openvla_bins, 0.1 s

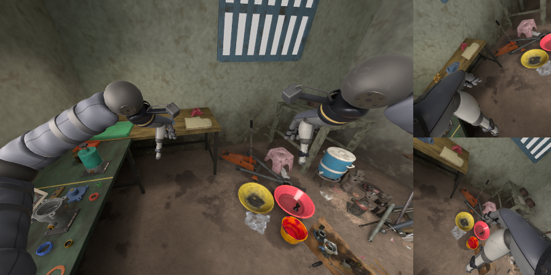R 254 27 396, 0 84 54, 20 -53 82, 96, tips 15 -12 123, 21 106 124, 4 106 125, -13 107 122, -28 104 102. L -142 26 488, 0 84 54, -20 53 -82, 96, tips 15 12 123, 21 -106 124, 4 -106 125, -13 -107 122, -28 -104 102. Base. Head 12 33. Camera 710, 0 -84 -54

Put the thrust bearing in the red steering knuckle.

128 128 128 128 128 128 255 128 128 128 128 128 128 128 128 128 128 128 128 128 128 128 128 128 128 128 128 128 255 128 128 128 128 128 128 128 128 128 128 128 128 128 128 128 131 128 132 128 128
